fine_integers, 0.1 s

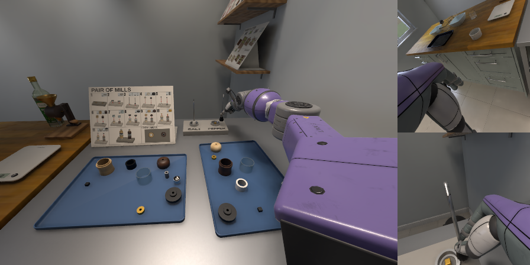R 517 -774 1006, 64 8 -77, 15 -99 2, 0, tips 15 35 125, 17 52 126, 7 44 69, -10 41 61. L 328 498 1136, 0 0 -100, -100 0 0, 96, tips 15 12 123, 21 -106 124, 4 -106 125, -13 -107 122. Base. Head -52 31. Camera 141 -71 1343, 53 -67 -51, -78 -62 0
51746,-77391,100551,-29114,-2346,-10632,0,1519,3503,12467,1678,5209,12584,661,4383,6854,-997,4124,6106,32815,49766,113600,22200,-22214,17,9600,1500,1197,12309,2112,-10565,12424,399,-10619,12530,-1257,-10690,12154,0,0,0,-8996,5389

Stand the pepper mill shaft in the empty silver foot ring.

52525,-77434,99948,-29266,-2294,-10647,0,1582,4067,12256,1739,4773,12375,659,4384,6905,-995,4127,6161,32781,49781,113595,22199,-22213,23,9600,1500,1196,12309,2112,-10563,12425,399,-10616,12531,-1257,-10692,12153,2,3,2,-8980,5391
